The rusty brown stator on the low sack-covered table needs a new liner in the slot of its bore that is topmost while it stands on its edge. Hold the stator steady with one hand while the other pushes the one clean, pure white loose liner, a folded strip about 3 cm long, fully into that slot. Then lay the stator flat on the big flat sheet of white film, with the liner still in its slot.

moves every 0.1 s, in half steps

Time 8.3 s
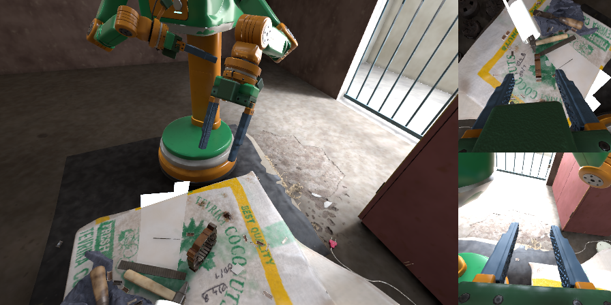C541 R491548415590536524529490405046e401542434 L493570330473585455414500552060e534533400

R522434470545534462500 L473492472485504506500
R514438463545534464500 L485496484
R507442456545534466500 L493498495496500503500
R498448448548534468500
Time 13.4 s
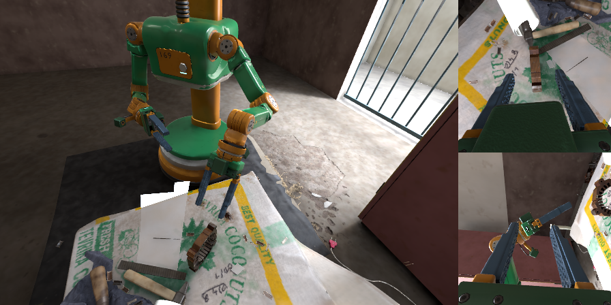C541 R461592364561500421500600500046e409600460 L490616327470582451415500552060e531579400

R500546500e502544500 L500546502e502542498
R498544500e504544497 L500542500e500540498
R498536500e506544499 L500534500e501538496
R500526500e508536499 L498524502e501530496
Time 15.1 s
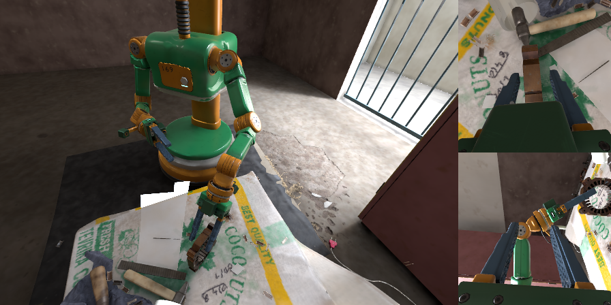C541 R461601364561500421500600500046e410611459 L484642317469582452416500553044e519593394

L500502500500498498460
L500502500500498498460
L500502500500500500460
L500502502500500500479
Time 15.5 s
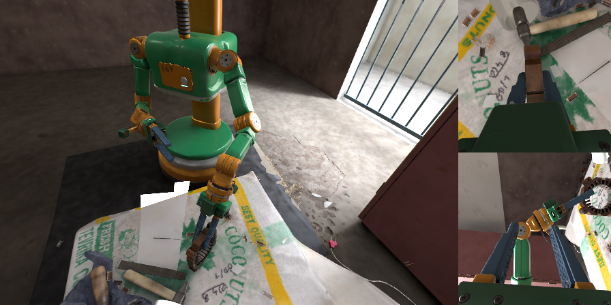C541 R461601364561500421500600500046e410611459 L484642317470582451415500553022e519593394

hold
hold
L500502500
hold
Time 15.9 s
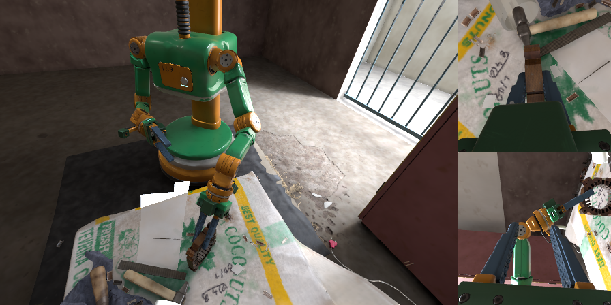C541 R461601364561500421500600500046e410611459 L484642317470582451415500553022e519593394

hold
hold
L500490500
L501478504
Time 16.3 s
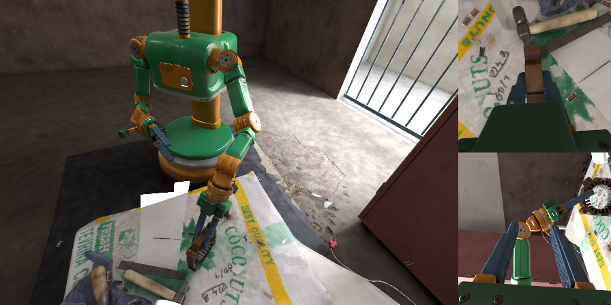C541 R461601364561500421500600500046e410611459 L484642317470583452415500553022e519593394

L500458524498496500500
L502448550496490501500
L501468571496488501500
L500496575496490503500
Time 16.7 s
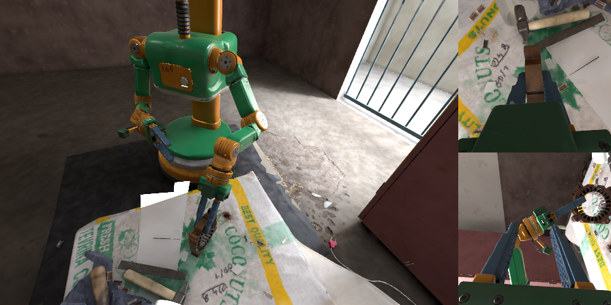C541 R461601364562500421500600500046e410611459 L485635326474582449412501547022e526595400

L500520561498492502500
L500530540500492500500
L499520518
L499510508
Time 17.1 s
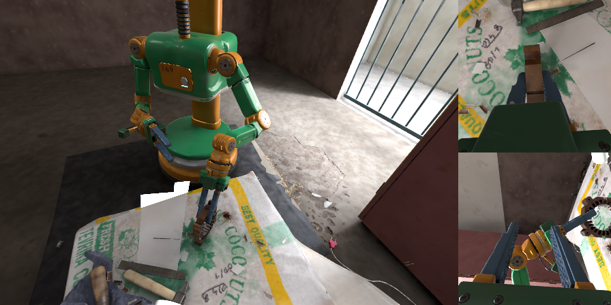C541 R461601364561500421500600500046e410611459 L485641336476582448409501542022e529599408

L500504502
L500504502
L500500502500500500500
hold
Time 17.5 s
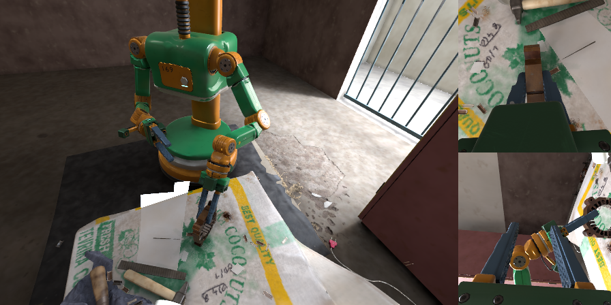C541 R461601364561500421500600500046e410611459 L485642336476582448410500543022e529599408

hold
L500504500500500500524
hold
L500504502
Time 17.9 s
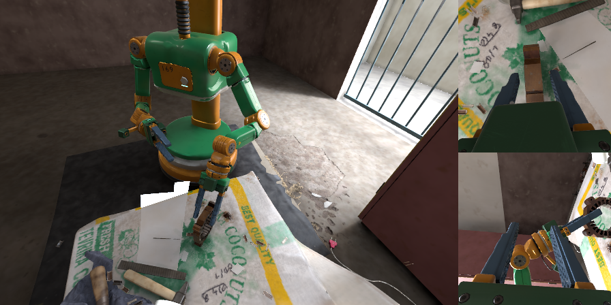C541 R461601364561500421500600500046e410611459 L485642336476582448410500543046e529599408

hold
L500484502
L500450500
L510426500502488500500
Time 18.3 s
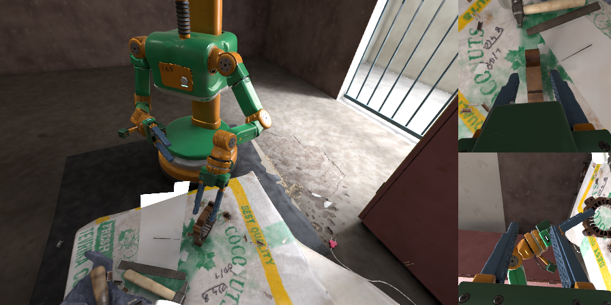C541 R461601364561500421500600500046e410611459 L485635336476582448409500542046e530598407

L531418501509468503500
L553426502515454504500
L576442504517448503500
Re496498499 L570462505512458502500
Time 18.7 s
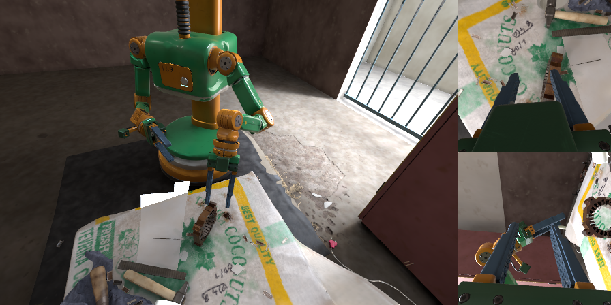C541 R461601364561500421500600500046e410611459 L495622336489586450401496515046e531593402

Re485496494 L537484502506478501500
R502502500e478494491 L514496500502490500500
R511502490e495496483 L539492502506480499500
R525502476e520498473 L576482504512462502500
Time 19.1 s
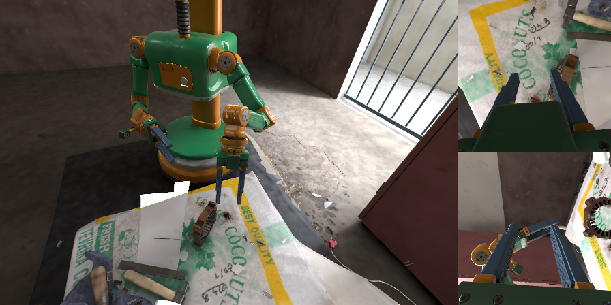C541 R463601362561500421500600500046e407610457 L505619336497589454400495497046e532591401

R538502461e536498460 L598482503515450504500e524464488
R545502454500502500500e543492453 L602484502514448502500e535450488
R551502449 L604486502516446501500e528450487
R551502449 L601490500516446501500
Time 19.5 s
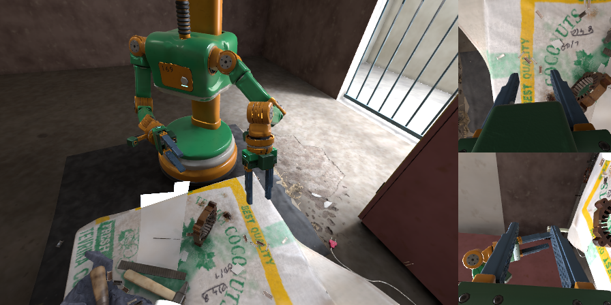C541 R473601352561500421500600500046e414609448 L527616336509594467409495460046e538583399

R544502457 L603494496514446502500
R535502464 L602496492514448502500
R519502479502500500500 L585498488512454502500
L565500486510464500500
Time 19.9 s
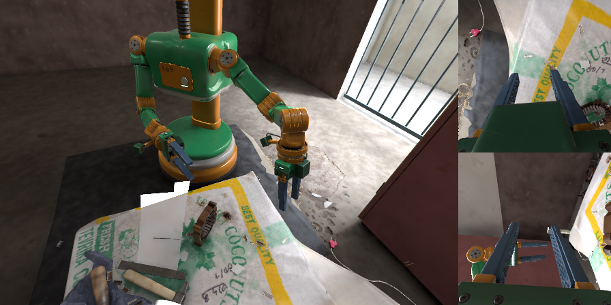C541 R479601346561500421500600500046e420605439 L546615333516597482428499430046e536575393

R500504500 L537500490506480497500
hold
hold
L500500500498500498500
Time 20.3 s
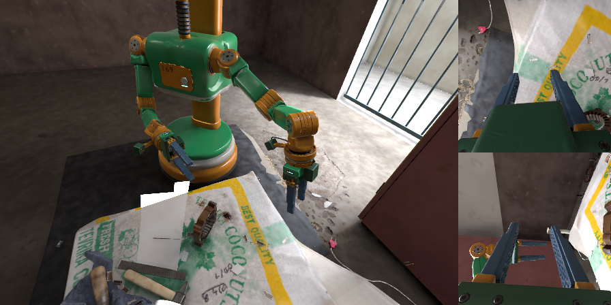C541 R479601346561501421500600501046e420605439 L550615332518597484432501426046e533572390

hold
hold
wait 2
R498504500
hold
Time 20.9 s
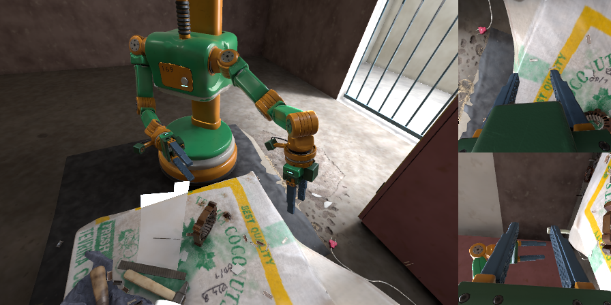C541 R479601346561501421500600501046e420605439 L550615332518597484432500426046e533572390

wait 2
R500504500 L500502502
R500512500e502508498 L500512502e498508498
R500524500e502522498 L498524502e498522498
R500538500e502536498 L498538502e500534498
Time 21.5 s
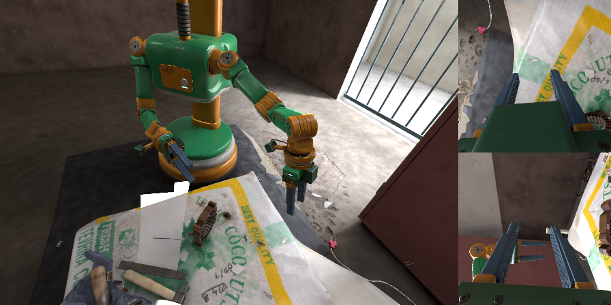C541 R479604346561501421500600501046e419607439 L550617332518597484432500426046e533575390

R500548500e497540496 L498546502e500540500
R498556500e493540495 L500552502e500544500
R498550500e497540496 L500548502e500542498
R500546500e504542499 L498544502e500540498
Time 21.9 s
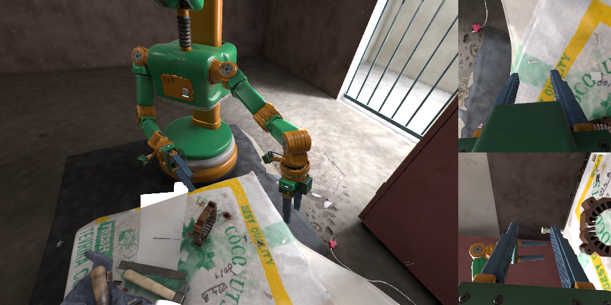C541 R479614346561501421500600501046e418616439 L550628332518597484432500426046e533584390

R500542500e504542499 L498542502e500538498
R500544500e504542499 L500542502e500540498
R500544498e504542499 L500542502e498538498
R500546500e504542499 L498542502e498540498
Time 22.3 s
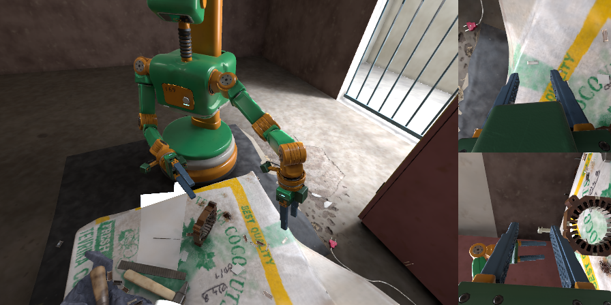C541 R479623346561501421500600501046e418625439 L550637332518597484432500426046e533593390

R498544500e502542500 L498542500e498538498
R498544500e502542500 L500542500e500538498
R500546498e502542498 L500544502e500540498
R500544500e504542499 L498542502e500540498
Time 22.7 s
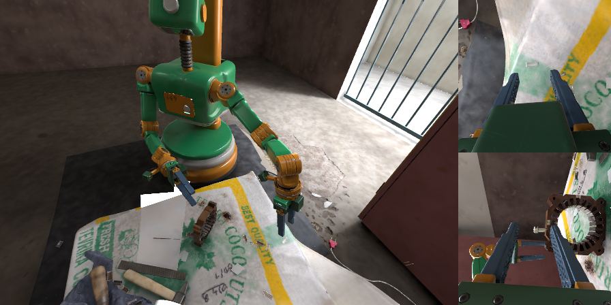C541 R479631346561501421500600501046e418634439 L550644332518597484432501426046e533602390

R500542500e504542499 L498540502e500540498
R500534500e511542502 L500534502e499536496
R500524498e512536502 L500522502e499526496
L500510500
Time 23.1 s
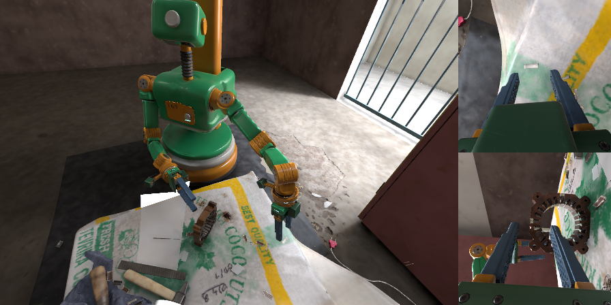C541 R479639346561501421500600501046e419642439 L550652332518597484432500426046e533610390

hold
hold
hold
hold
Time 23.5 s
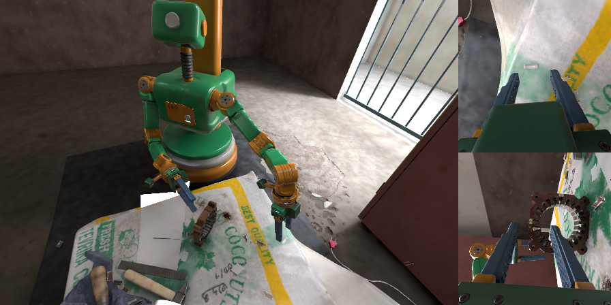C541 R479639346561501421500600501046e420643439 L550653332518597484432500426046e533610390

L506510501500500498493
L512520498498500498500
L516532497498502498500
L515536496496504499500
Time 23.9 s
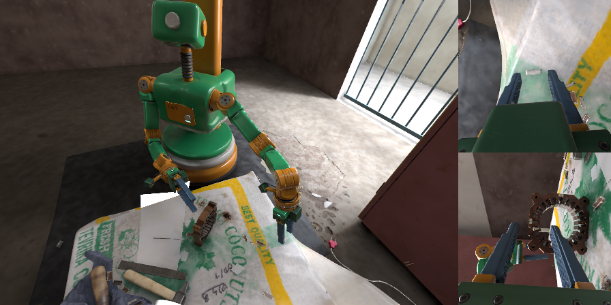C541 R479639346561501421500600501046e420643439 L552658331519597483432500427039e533611390

L510534496495504497500
L504528499
L500516500
L500506500
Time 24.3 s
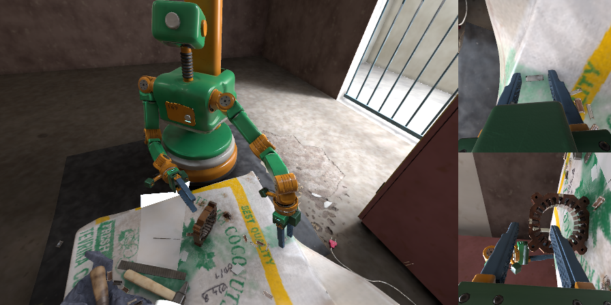C541 R479639346561501421500600501046e420643439 L553662330520596481431500428039e534614392

hold
hold
L500502502
L500504502
hold
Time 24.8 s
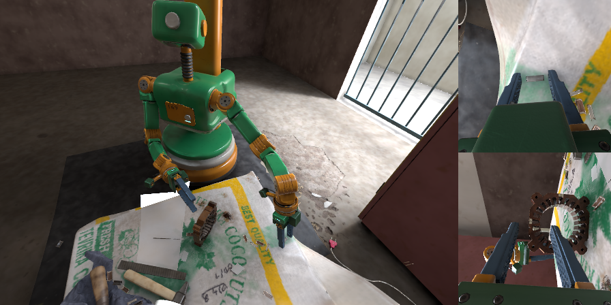C541 R479639346561501421500600501046e420643439 L553663331520596481431500428039e534614392

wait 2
L498502500
L498504500
L500504500
hold
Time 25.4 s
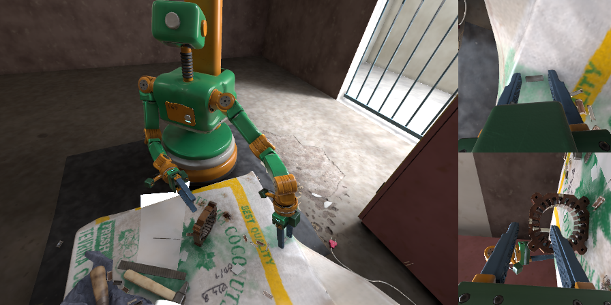C541 R479639346561501421500600501046e420643439 L553663330520596481431500428039e534614392

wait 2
L500504502
L500506502
hold
R500504500
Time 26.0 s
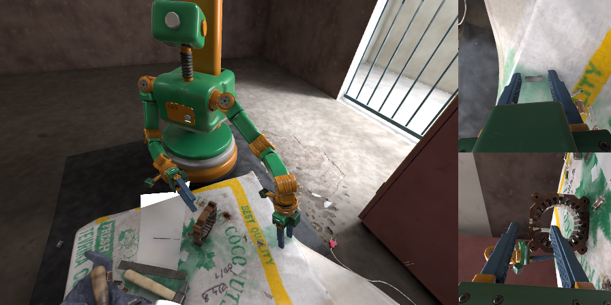C541 R479639346561501421500600501046e420643439 L553663330520596481431500428039e534614392

hold
hold
L500504500
L500502500500500500497
L500502502500500500496
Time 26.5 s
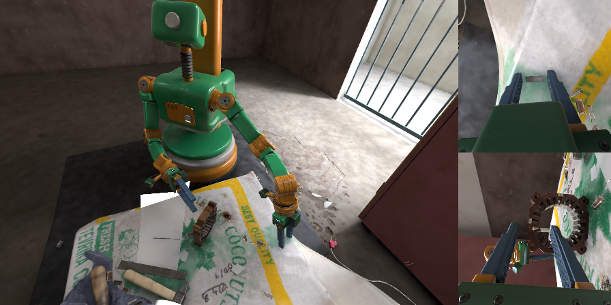C541 R479639346561501421500600501046e419643439 L553663330519596481431500428035e534614392

hold
L500502502500500500497
hold
L500502500500500500497
